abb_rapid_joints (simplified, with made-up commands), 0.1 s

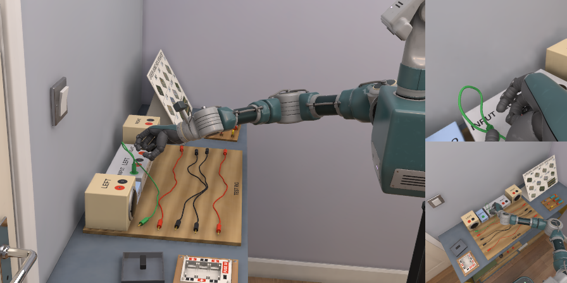R joints 66 39 -72 91 18 -61 124, 732 -122 117, 57 45 -69, 68 -73 9, 14, tips 18 27 107, 18 67 108, 6 44 74, -10 40 65, -21 39 60. Torso joints 652. Base. Camera 379 1306 776, 9 -92 -38, -99 -13 6
MoveAbsJ [65.7,39.2,-71.6,91.3,17.7,-61.2,123.8], v10, fine, tool0;
g_MoveTo 13.6;
Set_thumb [17.9,26.7,106.6];
Set_index [17.6,67.1,107.9];
Set_middle [6.3,43.6,74.3];
Set_ring [-9.6,40.1,64.6];
Set_little [-21.2,39.3,59.6];
Set_torso [651.9];
Set_base [0.0,0.0,0.0];

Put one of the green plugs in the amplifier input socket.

MoveAbsJ [66.9,44.5,-70.3,100.4,22.9,-65.2,122.1], v400, fine, tool0;
g_MoveTo 13.5;
Set_thumb [17.8,26.7,106.6];
Set_index [17.7,66.9,108.0];
Set_middle [5.7,43.6,74.5];
Set_ring [-10.4,40.1,65.5];
Set_little [-21.0,39.4,59.7];
Set_base [0.1,-0.2,0.0];
